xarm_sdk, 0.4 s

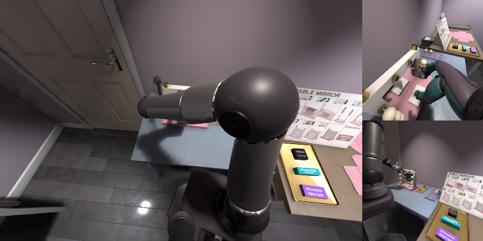R 397 330 225, 56 20 -80, 38 -92 3, 42, tips 15 19 124, 24 76 125, 6 76 125, -10 40 66, -21 39 60. Base. Camera 5 180 745, 49 19 -85, 36 -93 0
arm.set_servo_cartesian([397.4, 330.1, 225.1, 177.6, -36.5, 23.8])
arm.set_gripper_position(374)
arm.move_thumb(15.3, 18.8, 123.9)
arm.move_index(23.5, 75.6, 125.2)
arm.move_middle(6.3, 76.3, 124.8)
arm.move_ring(-9.8, 40.3, 65.9)
arm.move_little(-21.4, 39.0, 59.6)
base.move(0.0, 0.0, 0.0)

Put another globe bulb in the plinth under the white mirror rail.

arm.set_servo_cartesian([455.4, 208.9, 221.5, 177.3, -14.6, 28.5])
arm.set_gripper_position(390)
arm.move_thumb(15.4, 17.7, 123.9)
arm.move_index(23.4, 76.0, 125.2)
arm.move_middle(6.3, 76.8, 124.9)
arm.move_ring(-9.8, 40.3, 66.1)
arm.move_little(-21.2, 39.0, 59.8)
base.move(0.1, 0.1, 0.0)
